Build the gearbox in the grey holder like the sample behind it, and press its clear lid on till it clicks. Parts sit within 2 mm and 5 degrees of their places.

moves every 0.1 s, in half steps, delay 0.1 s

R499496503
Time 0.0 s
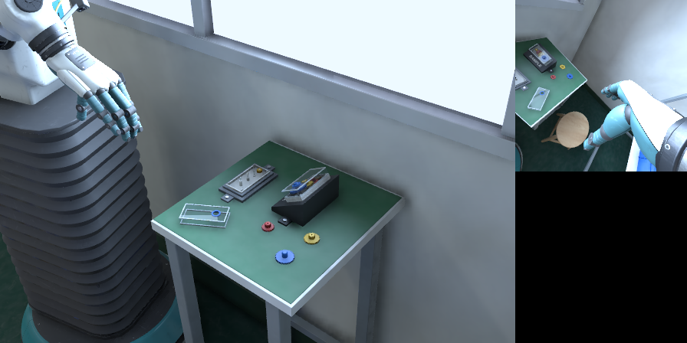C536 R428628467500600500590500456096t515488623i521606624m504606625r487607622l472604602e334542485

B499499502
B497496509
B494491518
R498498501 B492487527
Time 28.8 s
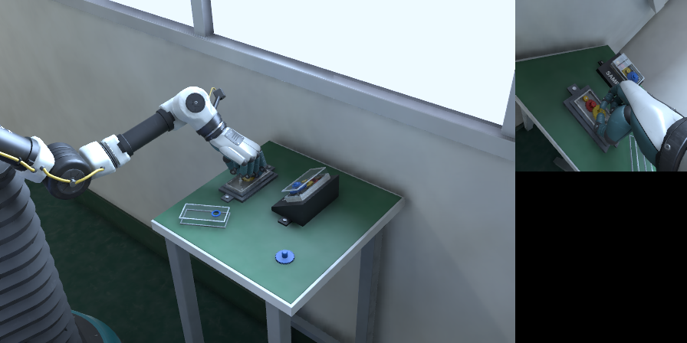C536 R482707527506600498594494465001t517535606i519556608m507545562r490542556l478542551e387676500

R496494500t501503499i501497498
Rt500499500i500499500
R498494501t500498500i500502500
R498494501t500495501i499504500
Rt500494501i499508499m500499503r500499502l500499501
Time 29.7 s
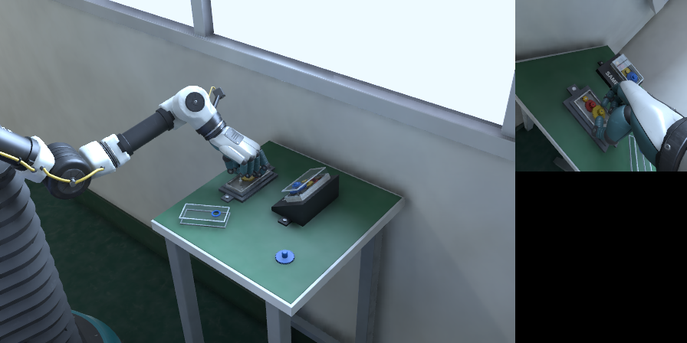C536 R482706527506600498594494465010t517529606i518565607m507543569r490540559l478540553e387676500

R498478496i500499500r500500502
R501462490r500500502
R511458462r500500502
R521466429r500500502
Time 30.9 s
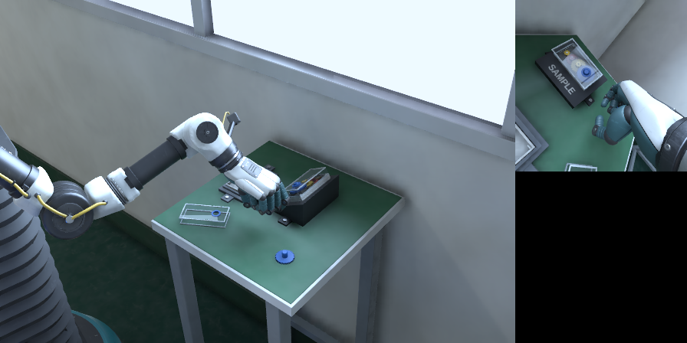C536 R494702488506600498594494465009t517530606i518564608m506543574r490540566l479539559e396679469

R526508418
R523506430
R519506446
R514504463
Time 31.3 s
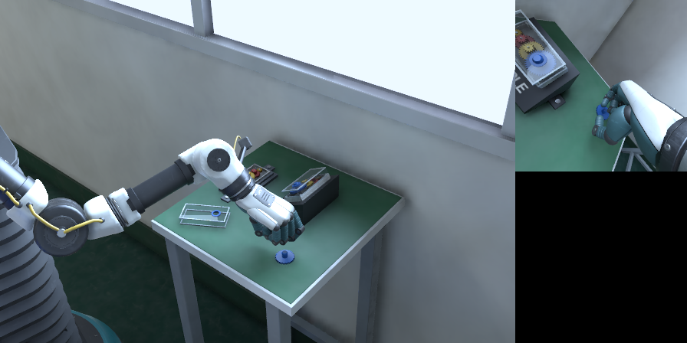C536 R500705470506600498594494465009t517530606i518564608m506543574r490540566l479539559e399675454

R505500479
hold
R497496499
R498496501
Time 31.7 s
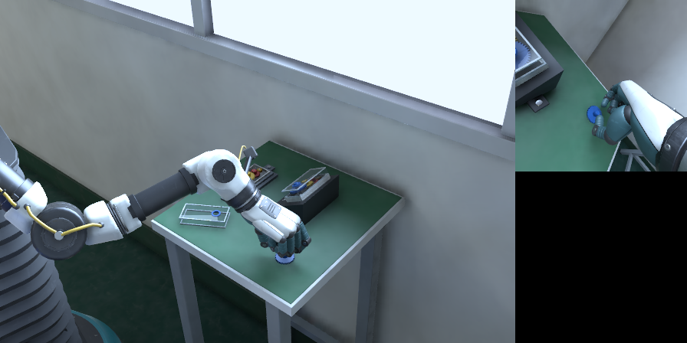C536 R502706464506600498594494465009t517530606i518564608m506543574r490540566l479539559e399674450

hold
R500502500
R499508498
R497514499
R497514499
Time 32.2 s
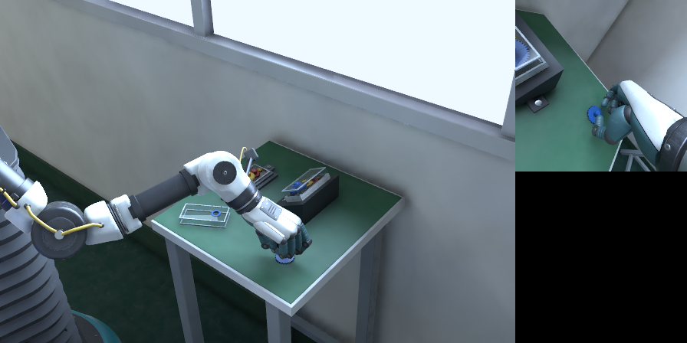C536 R502708464506600498594494465009t517530606i518564608m506543574r490540566l479539559e400674451

R497510499
R497506499
R496502502
hold
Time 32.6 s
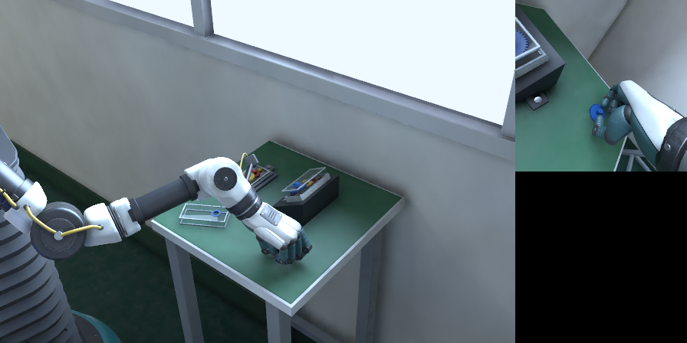C536 R502711464506600498594494465009t517530606i518564608m506543574r490540566l479539559e399675451

R498496501499502498500
hold
R498496501500500500500
hold
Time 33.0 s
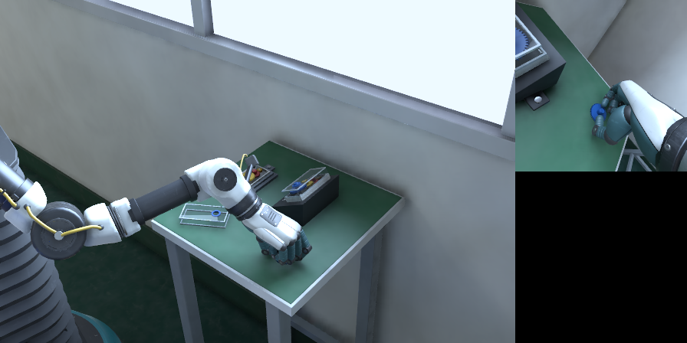C536 R502711464506600498593493465009t517530606i518564608m506543574r490540566l479539559e399675452

hold
Rt500505500i500495500
hold
Ri501495500
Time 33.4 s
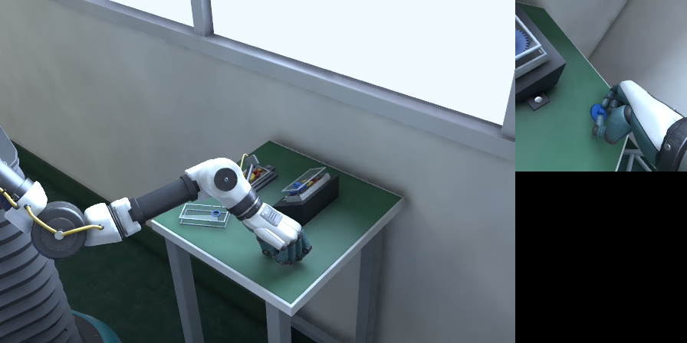C536 R502711464506600498593494465006t517532606i518562608m506543574r490540566l479539559e399675452

Ri501495500
Ri501495500
Rt501498499i500499499
Rt501501498i500498498m500501499r500500499l500500499
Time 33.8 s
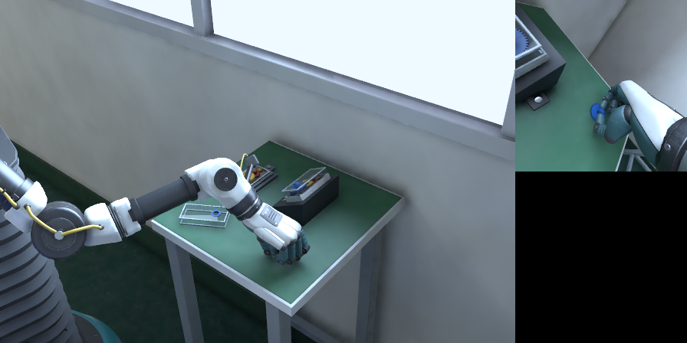C536 R502711464506600498593494465002t517534607i519558609m506543574r490540566l479539559e399675452

Rt501504497i500496497m501500497r500500497l500500497
hold
Rt500505499i501494498m500500497r500500497
Rm500500497r500500497l501501498
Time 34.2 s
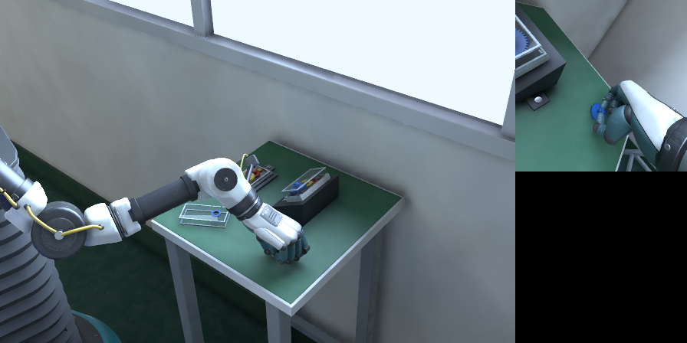C536 R502711464506600498593494465001t518534605i519557607m507543572r490540563l479540557e399675452

Rt500505498m500500497l501501498
Rt500506497i501494497m500500497r500500497l501501498
R496492502m500500497r500500497l500500498
R491482509
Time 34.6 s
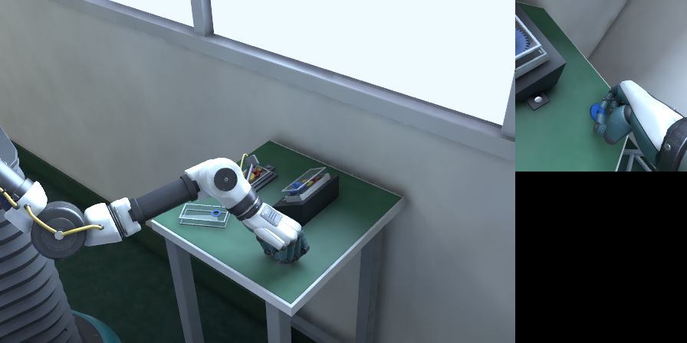C536 R502711464506600498593494465000t517534606i519556608m507543568r490540560l479541554e399675452

R486470524t501506498m500500497r500501497l500500498
R472464552
R459464579
R454468596m500501498r499501499l500501499
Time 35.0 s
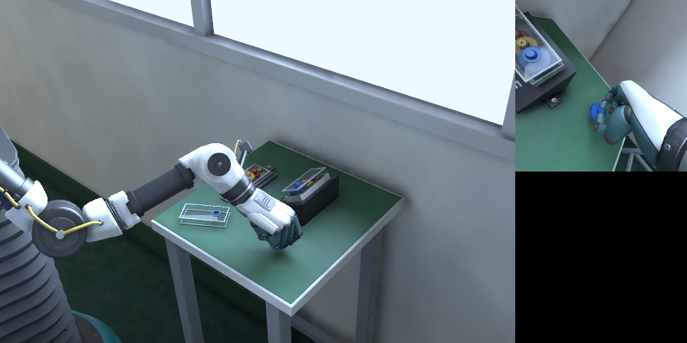C536 R498706472506600498593494465000t517535606i519556608m507543565r490541557l479541552e398676454

R455470600
R454474603
R455478600m500501499r500502499
R456480604
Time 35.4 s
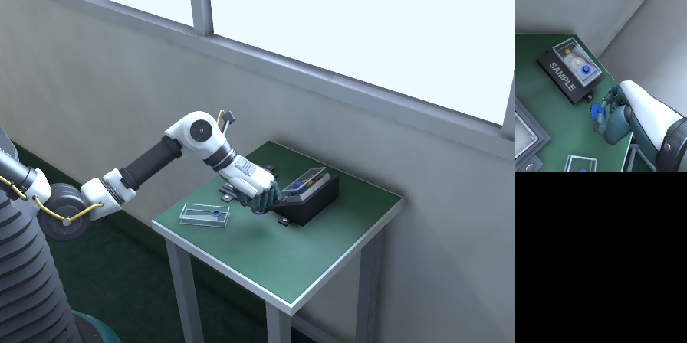C536 R489700493506600498593494465001t518535606i519556608m507544563r490541556l478542551e394680471

R458484603
R461492595
R466500583
R474510565
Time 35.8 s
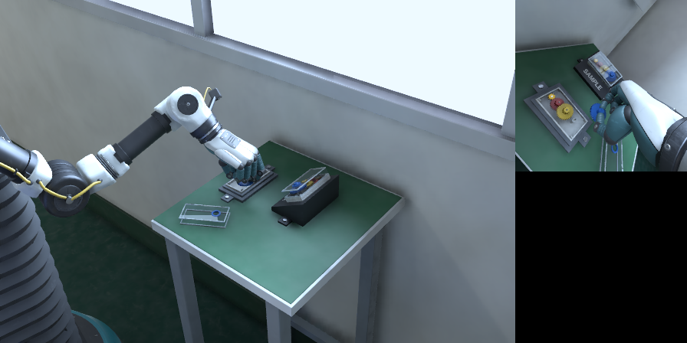C536 R481698514506600498593494465001t518535606i519556608m507545562r490543556l478542551e388680490

R483518544
R489512522
R495502507
hold
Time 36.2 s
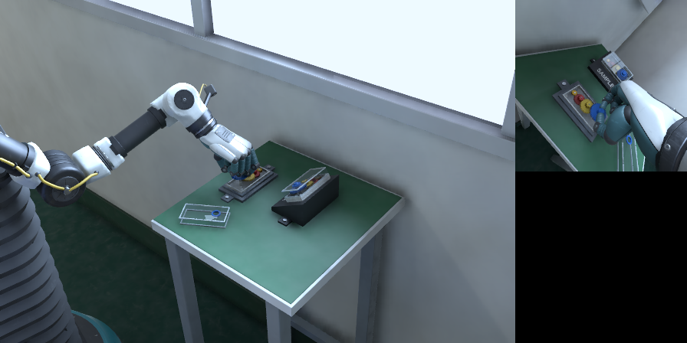C536 R478701522506600498593494465001t518535606i519556608m507545562r490543556l478542551e384679497

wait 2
R499498498
R499502498
R497504499
R497506499
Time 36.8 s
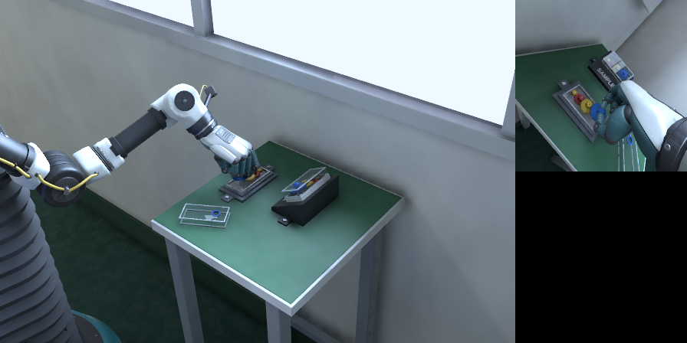C536 R478702522506600498593494465001t518535606i519556608m507545562r490543556l478542551e384679497

R498506501
R498506501
R498504501
R497504499
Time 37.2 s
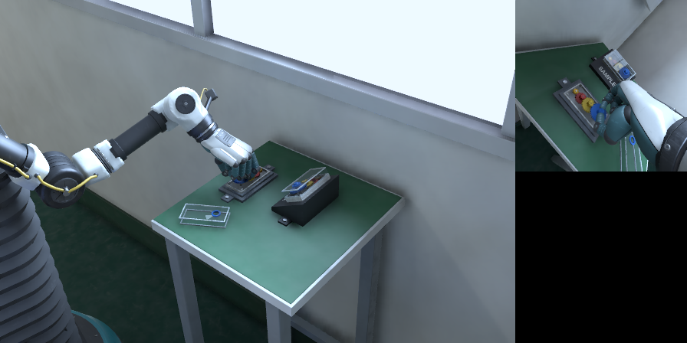C536 R478704522506600498593494465001t517535606i519556608m507545562r490543556l478542551e383680497

hold
hold
hold
R498494501t500503499i500497499
Rt500499500i500499500
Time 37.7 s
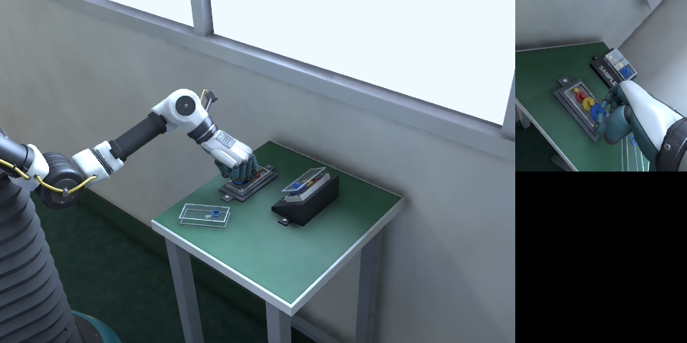C536 R478705522506600498593494465001t517535606i519556608m507545562r490543556l478542551e383680496

R496492502t500498500i500502500
Rt500496501i499504499
Rt500494501i499507499m500499503r500499502l500499502
Rt500496500i499506500m500499506r500497503l500498504
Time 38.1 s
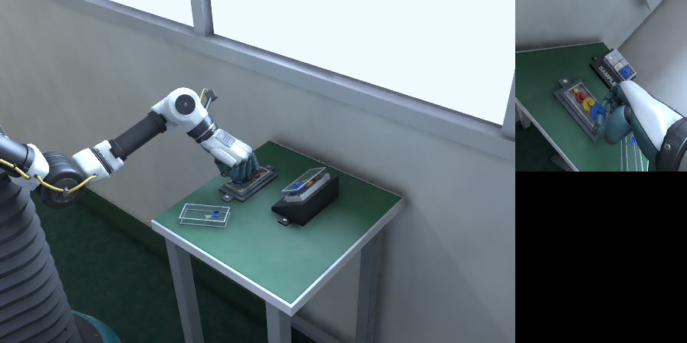C536 R478704522506600498593494465006t517531607i518559608m507545562r490543556l478542551e383680497

Rt500499499r500498506l500499503
Ri500501500m500500506r500499504l501498503
R497494499m500500506l501498503
R497478499500492500500t500501500r500500502
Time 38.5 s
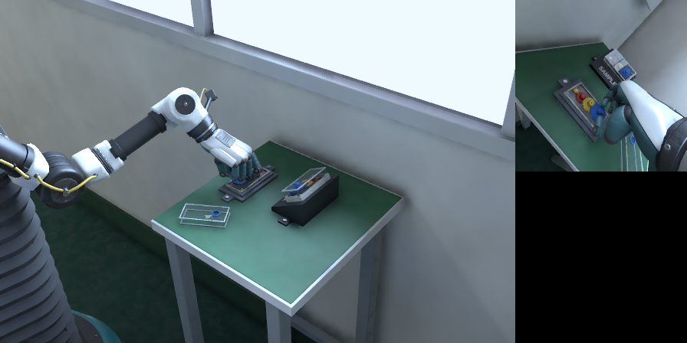C536 R478704522506600498593494465010t517529606i518564608m507544570r490540561l478539556e383680497

R495464496500484500500m500500503r500500502l500500502
R490470490500476500500r500500502
R485486485498468501500r500500502l500500501
R483494482499462503500r500500502l501500501
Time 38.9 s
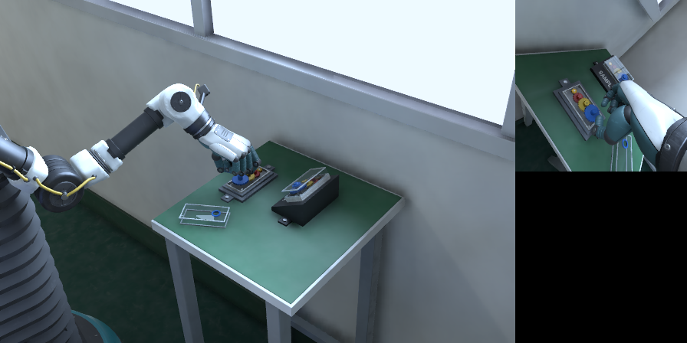C536 R477700521506600499597494478010t517530606i518564608m507544574r490540564l478538558e383681495

R484496479501462502500r500500502
R484498479501462502500l500501501
R485500481500462500500
R485500481500462500500
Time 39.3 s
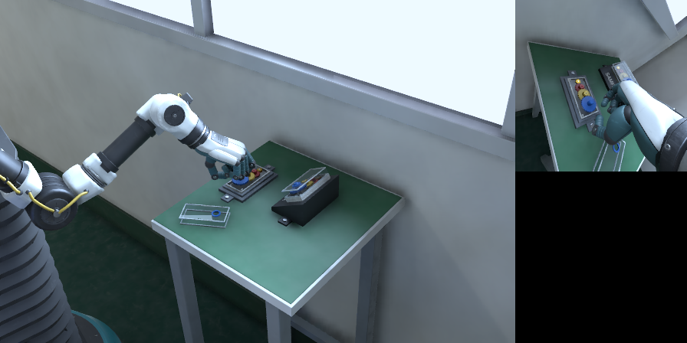C536 R474700516505600500600495506009t517530606i518564608m507544574r490540566l479539559e382685485

R484500479501462502500
R486498478501462502500
R487498480498464501500
R485498481498462501500
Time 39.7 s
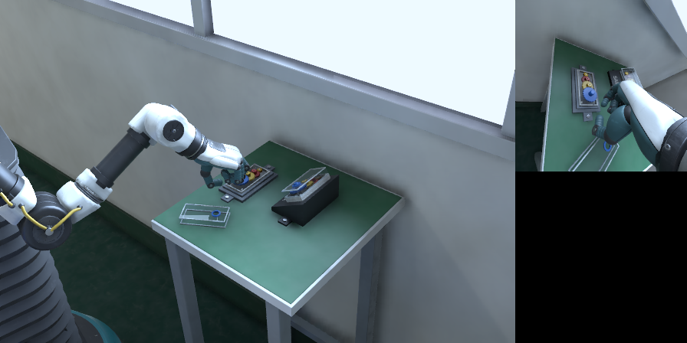C536 R471700512504600501594496534009t517530606i518564608m507544574r490540566l478539559e382687472

R484498479501462502500
R484496479501462502500
R484496479499462503500
R485496481499462503500
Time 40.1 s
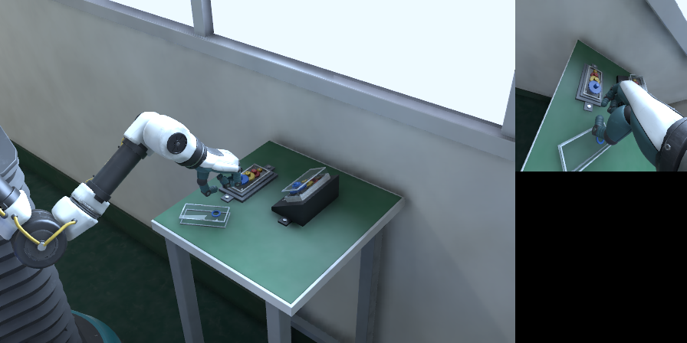C536 R468700508503600501581497559009t517530606i518564608m507544574r490540566l478539559e384685458

R485496481500462500500
R485496481500462500500
R485494481501462502500
R483494482501462502500
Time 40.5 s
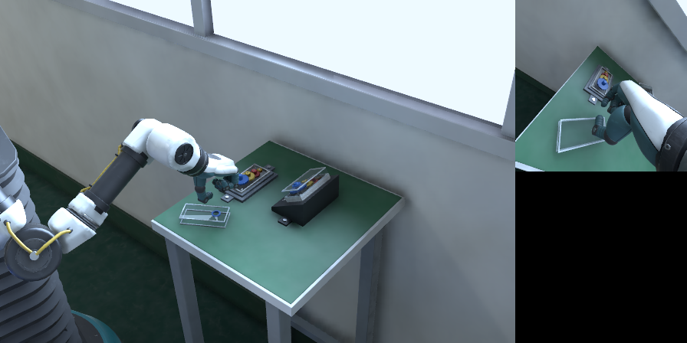C536 R466700503502600501561498579009t517530606i518564608m507544574r490540566l478539559e388680444

R481494483498464501500
R481494483498464501500
R482496485498462501500
R482502487500462500500
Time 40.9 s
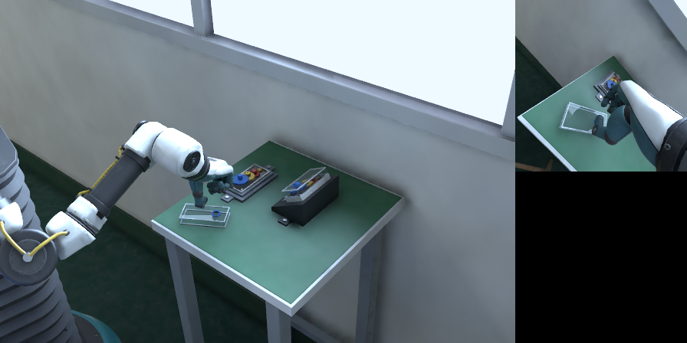C536 R462700499501600500538499593009t517530606i518564608m507544574r490540566l478539559e391673433

R482506492500464500500
R488504495500478500500
hold
hold
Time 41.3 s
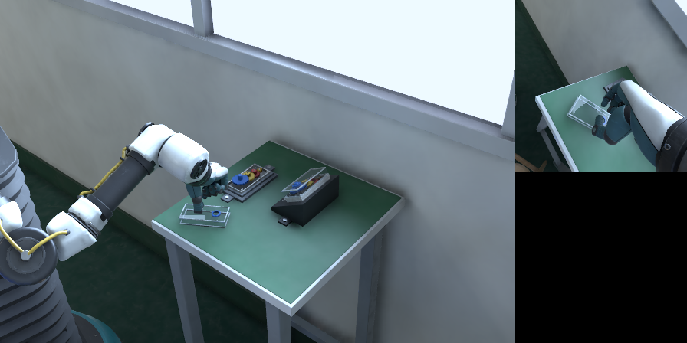C536 R460701498501600500518499598009t517530606i518564608m507544574r490540566l478539559e393670429

hold
Rt500497505i500503505m499500505
Rt500486514i498516515m499505523
Rt501475517i502531517m497528544
Rt501466512i505535510m498551544
Rt498472504i507523502m500550527
